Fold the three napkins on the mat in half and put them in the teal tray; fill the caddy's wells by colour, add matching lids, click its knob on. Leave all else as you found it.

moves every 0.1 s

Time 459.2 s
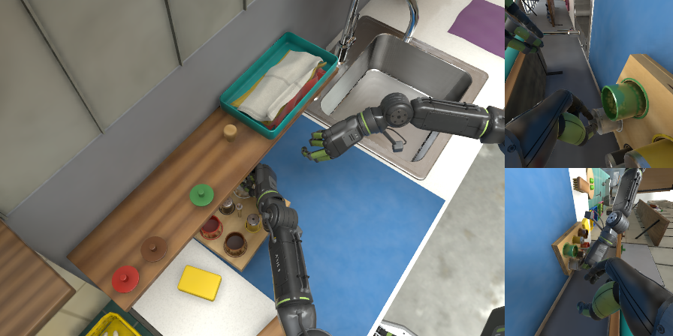C561 R542716388439566544441500419043t515518625i524575625m506576625r490540566l479539560e657683370 L498738371431562538456505411000t518464623i516442624m507455563r490457556l478458551e530692258

L501497497t504469484i507531482
L501496497t504467482i507533480
L501495497t504465482i508535480
L501495497t503466482
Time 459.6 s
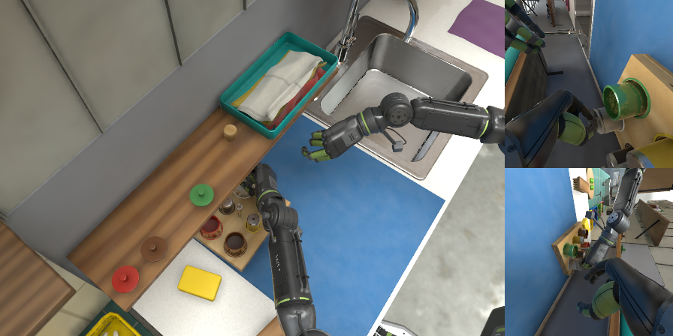C561 R542716388439566544441500419043t515518625i524575625m506576625r490540566l479539560e657683370 L498737371431562538456505411000t519463623i516443624m507455563r490457556l478458551e529692258

hold
hold
hold
L502499498499500501500t502469484i507532481
L502500498497500501500t501472486i506530483
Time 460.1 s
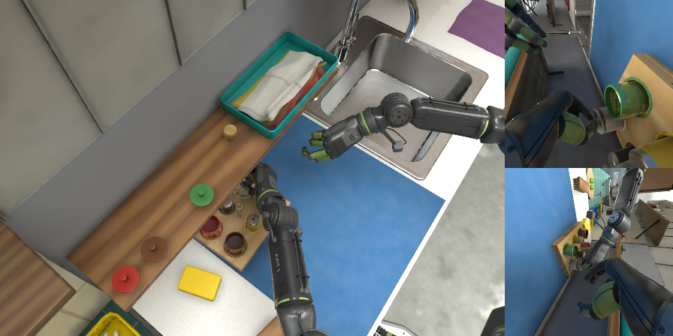C561 R542716388439566544441500419043t515518625i524575625m506576625r490540566l479539560e657683370 L498737371431562537456504411000t519463623i516443624m507455563r490457556l478458551e529692258

L501500498497500501500t501473488i506529485
L501500498497500501500t500474489i505528486
L502501498t500475489i505527486
L501502497t500475489
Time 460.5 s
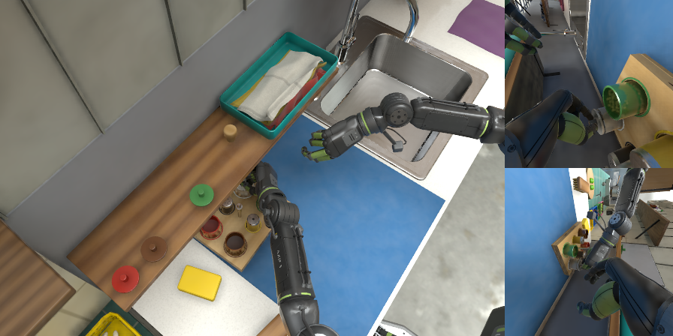C561 R542716388439566544441500419043t515518625i524575625m506576625r490540566l479539560e657683370 L498738371430562535455500411000t517463624i517443625m507455563r490457556l478458551e531691260

L500502497i504526487
L500502497t502476489
hold
L502501497
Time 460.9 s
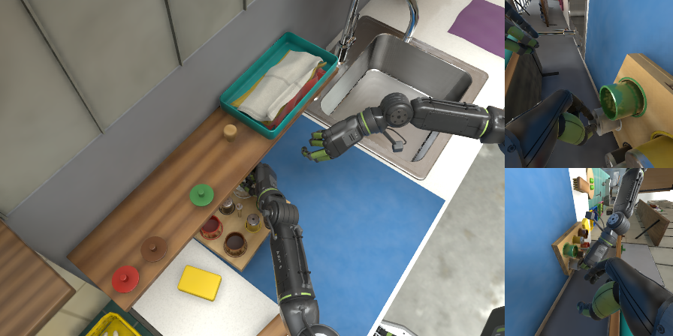C561 R542716388439566544441500419043t515518625i524575625m506576625r490540566l479539560e657683370 L498739371430563535456500410000t516463623i517442625m507455563r490457556l478458551e531692260

Lt502480492i503522489m500499500
Lt501488496i501515494r500500499
Lt502486495i502516493
Lt502490497i502512496
hold
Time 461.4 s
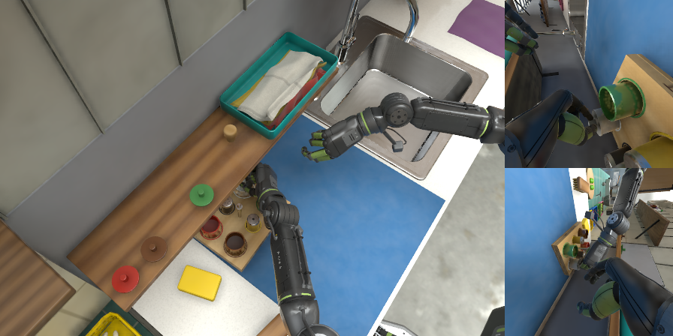C561 R542716388439566544441500419043t515518625i524575625m506576625r490540566l479539560e657683370 L498739371430562535456500410002t516465624i516442625m507455563r490457555l478458551e531692260

Lt502487496i502513495
L501500498t502484494i502516493
L500501498t502482493i503518492
L501502497t503479492i504520491
L501504497t503476490i504523489
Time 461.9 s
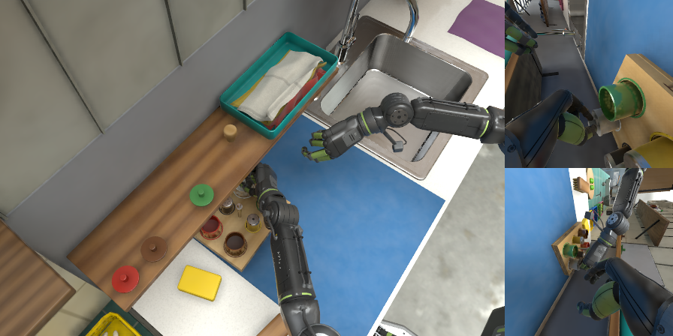C561 R542716387439566544441500419043t515518625i524575625m506576625r490540566l479539560e657683370 L498739371430562535456500410001t515464624i516443624m507455563r490457555l478458551e531692260

L501505497t504475489i505524488
L501506497
L500507498
L500507498
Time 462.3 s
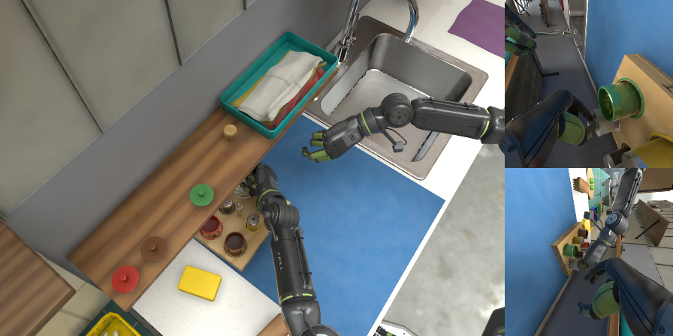C561 R543716387439566544441500419043t515518625i524575625m506576625r490540566l479539560e657683370 L498740371430562535455501410000t514464623i516443624m507455563r490457555l478458551e532692260

hold
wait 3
L500506497
L500504497
L500502497
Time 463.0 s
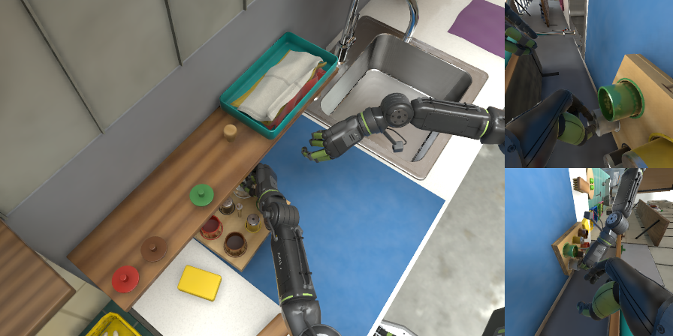C561 R542716387439566544441500419043t515518625i524575625m506576625r490540566l479539560e656683370 L498740371430562535455500410000t514464623i516443624m507455563r490457555l478458551e532692260

L500500497
L501498497
L501496497
L501495498
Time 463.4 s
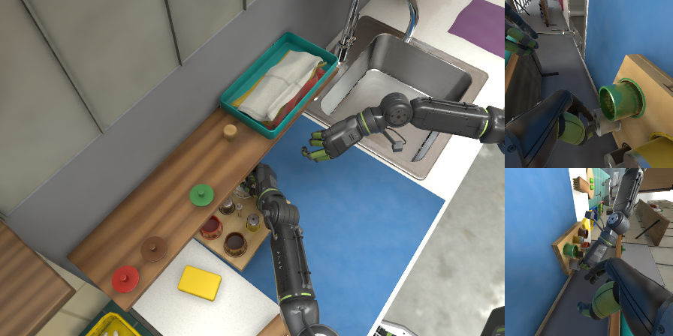C561 R542716388439566544441500419043t515518625i524575625m506576625r490540566l479539560e657683370 L498739371430563535456500410000t515464623i516443624m507455563r490457555l478458551e531692260

L501494498t504483494i503516493
L501495497t503491497i501509497
hold
Lt502490497
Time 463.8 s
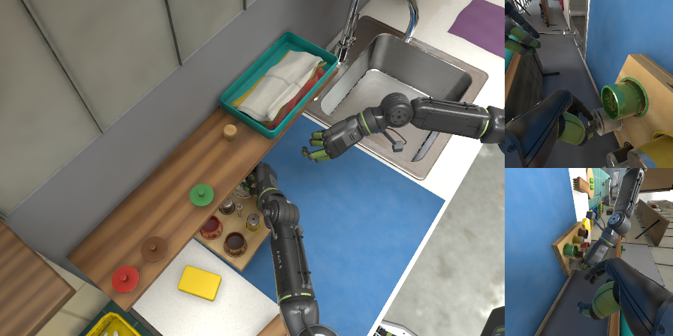C561 R542716388439566544441500419043t515518625i524575625m506576625r490540566l479539560e657683370 L498738371430563535455500410001t517465624i516442625m507455563r490457555l478458551e531691259

hold
hold
hold
L501500497
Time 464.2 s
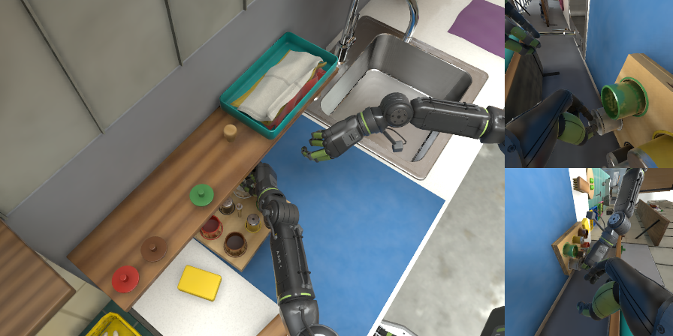C561 R542716388439566544441500419043t515518625i524575625m506576625r490540566l479539560e657683370 L498738371430563535456500410001t517465624i516442625m507455563r490457555l478458551e531691259

L501501497t501489497i502511496
L501502497
L502502498
L501501498
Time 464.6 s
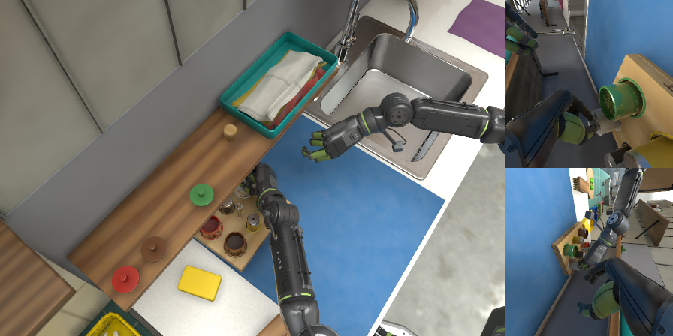C561 R542716387439566544441500419043t515518625i524575625m506576625r490540566l479539560e657683370 L498739371430562535456500410001t516464624i516442625m507455563r490457555l478458551e531692260

hold
Lt502486495i502514495
Lt502483494i503517493
L501500497t502481493i503519492
Lt503478491i504522490
Lt504476490i505524489
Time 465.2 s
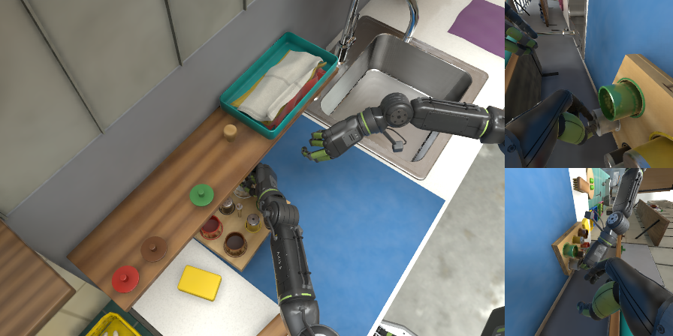C561 R542716388439566544441500419043t515518625i524575625m506576625r490540566l479539560e657683370 L498740371430562535455500410000t515464624i516443625m507455563r490457555l478458551e531692260

Lt503481493i504519492
Lt500498499i500501499
Lt498513502i498487502m500501505r500502504l500502504
Li495485503m500502507l500501503
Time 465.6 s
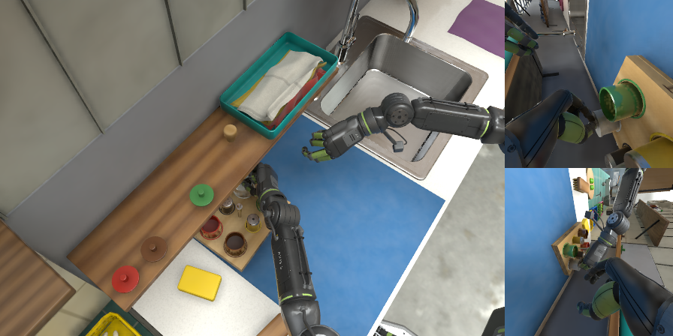C561 R543716387439566544441500419043t515518625i524575625m506576625r490540566l479539560e657683370 L498739371430562535455500410000t517461623i518446623m507455564r490457556l478459551e531692260

Lt498511502i497486503m500503505r500502507l501502506
Li497490501m500501504r500500504l501501503
Lt500502500m500501503r500500502l500500503
L502499498m500500502r500500502l500500502
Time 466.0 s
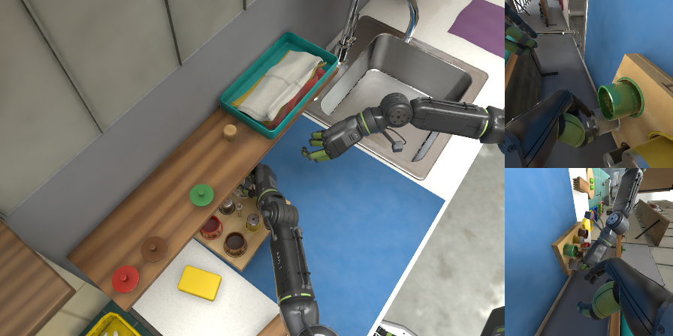C561 R542716388439566544441500419043t515518625i524575625m506576625r490540566l479539560e657683370 L498740371430563535456500410013t514472624i514431625m507457571r490459563l478460557e531692260

Lt501503500i500499500m500500502
L501496498t501503500i501501500r500500502
L501494497t501505500i501499500m500499502r500500502l500500501
L502492497
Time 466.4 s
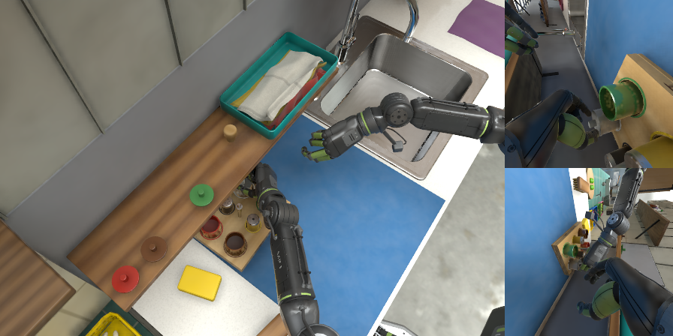C561 R542716388439566544441500419043t515518625i524575625m506576625r490540566l479539560e657683370 L498739371430563535455500410016t515475624i515430625m507457573r490459565l478460558e531692260

L503490496r500501501
L507489492
L513489488i500499500
L517489485
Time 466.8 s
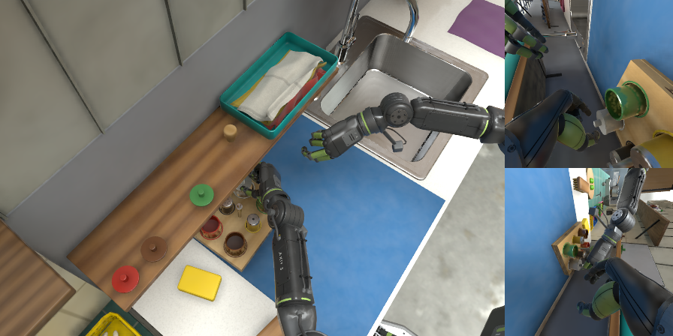C561 R542716388439566544441500419043t515518625i524575625m506576625r490540566l479539560e657683370 L501735369430562535455500410020t515477624i515429625m507457574r490460566l478460559e527690256

L520488483e488493487
L520488481
L518488480
L515488479
